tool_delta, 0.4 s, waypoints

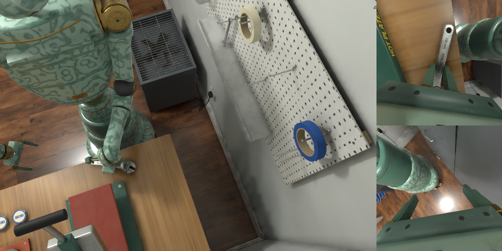R -778 1483 346, 47 88 5, -13 12 -98, 110. L -348 1358 282, -19 98 2, 12 0 99, 21. Camera 2252, 0 95 33, 100 0 0

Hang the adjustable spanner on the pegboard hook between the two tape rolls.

R500500500500500500500 L505500475500500500479
